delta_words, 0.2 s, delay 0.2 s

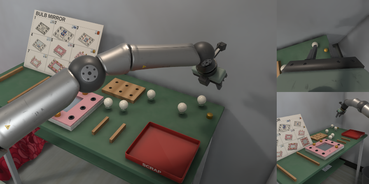R 305 535 816, 43 79 45, 73 -1 -68, 41. Base. Camera 702, 2 58 81, 100 -3 0

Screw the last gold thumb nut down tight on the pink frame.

R right 17 up 1 near 3 tipaway 2 tipright 1
